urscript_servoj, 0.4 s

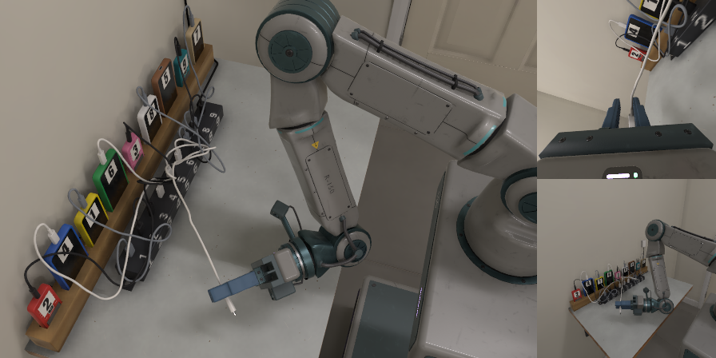R joints 6 67 18 140 140 99 -144, 470 214 92, 73 68 0, 29 -31 -91, 22. Torso joints 524. Base. Camera 281 528 891, 18 -55 -81, -95 -31 -1
servoj([0.1080, 1.1622, 0.3075, 2.4351, 2.4360, 1.7217, -2.5050])
rq_move(205)
set_torso([0.524])
set_base([0.000, 0.000, 0.0000])

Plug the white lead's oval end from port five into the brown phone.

servoj([0.1416, 1.1867, 0.3468, 2.4343, 2.4257, 1.7036, -2.3880])
set_base([0.000, 0.000, 0.0001])
